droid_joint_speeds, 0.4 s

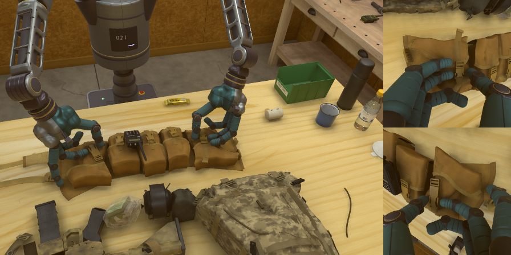R joints 10 72 -15 37 16 69 49, 926 -291 63, 5 34 -94, 36 -88 -30, 36, tips 0 -73 232, 37 125 231, 0 -8 218, -37 -34 165. L joints 14 65 5 57 4 42 59, 967 216 58, 29 -38 -88, -26 -91 31, 38, tips 0 73 232, 37 2 224, 0 6 220, -37 34 165. Torso joints 223. Camera 1791 -217 1036, -65 27 -71, 31 95 7

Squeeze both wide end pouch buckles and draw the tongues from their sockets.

[0.00, 0.01, 0.00, -0.01, 0.00, 0.01, 0.00, 0.77, 0.000, 0.000, 0.000, 0.000, 0.000, 0.001, 0.000, 0.014, 0.006, 0.000, 0.000, 0.000, 0.00, 0.02, 0.00, -0.02, 0.00, 0.00, 0.00, 0.81, 0.000, 0.000, 0.000, 0.000, -0.009, 0.005, 0.000, 0.000, 0.000, 0.000, 0.000, 0.000, 0.000]
